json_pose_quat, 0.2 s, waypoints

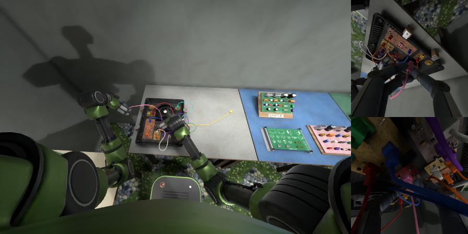R 499 121 53, 17 60 -78, -85 49 19, 28, tips 0 -21 145, 12 17 147, -12 31 146. L 502 307 196, 15 -49 -86, 83 53 -16, 0, tips 0 10 146, 12 -11 145, -12 2 138. Base. Camera 101 6 802, 52 3 -85, 6 -100 0
{"right": {"position": [0.499, 0.121, 0.053], "rotation": [0.231, -0.444, 0.832, 0.239], "gripper": 0.028, "thumb": [0.000, -0.021, 0.145], "index": [0.012, 0.017, 0.147], "middle": [-0.012, 0.031, 0.146]}, "left": {"position": [0.502, 0.307, 0.196], "rotation": [0.184, 0.446, 0.855, -0.189], "gripper": 0.000, "thumb": [0.000, 0.010, 0.146], "index": [0.012, -0.011, 0.145], "middle": [-0.012, 0.002, 0.138]}, "base": [0.000, 0.000, 0.000]}

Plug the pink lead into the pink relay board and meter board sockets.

{"right": {"position": [0.500, 0.111, 0.073], "rotation": [0.232, -0.438, 0.835, 0.240], "gripper": 0.027, "thumb": [0.000, -0.022, 0.146]}, "left": {"rotation": [0.184, 0.447, 0.856, -0.186], "thumb": [0.000, -0.010, 0.136], "index": [0.012, 0.014, 0.131], "middle": [-0.012, 0.005, 0.136]}, "base": [0.000, -0.001, 0.000]}
